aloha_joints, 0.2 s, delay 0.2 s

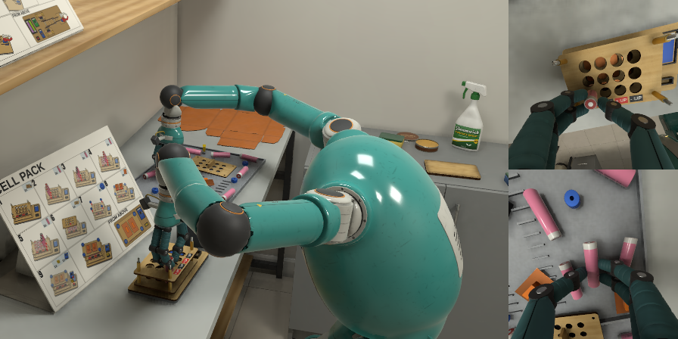R joints 106 67 -67 78 95 -91 53, 609 -269 35, 2 6 -100, 96 -29 1, 13, tips 0 -16 145, 12 14 147, -12 15 146. L joints 119 91 -77 124 -74 93 -49, 416 276 84, 0 7 -100, -33 -94 -7, 12, tips 0 14 145, 12 -16 147, -12 -13 146. Torso joints 381. Base. Camera 27 1426 858, 17 -90 -41, -98 -21 6
[2.080, 1.586, -1.349, 2.166, -1.293, 1.624, -0.863, 0.09, 0.000, 0.014, 0.145, 0.012, -0.016, 0.147, -0.012, -0.013, 0.146, 1.846, 1.165, -1.175, 1.360, 1.658, -1.597, 0.916, 0.11, 0.000, -0.016, 0.145, 0.012, 0.014, 0.147, -0.012, 0.015, 0.146, 0.381, 0.000, 0.000, 0.000]

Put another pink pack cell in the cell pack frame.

[2.121, 1.543, -1.320, 2.127, -1.246, 1.678, -0.840, 0.31, 0.000, 0.028, 0.145, 0.012, -0.027, 0.147, -0.012, -0.029, 0.147, 1.743, 1.322, -1.004, 1.468, 1.911, -1.424, 0.854, 0.00, 0.000, -0.006, 0.141, 0.012, 0.006, 0.144, -0.012, 0.008, 0.144, 0.384, 0.000, 0.000, 0.000]
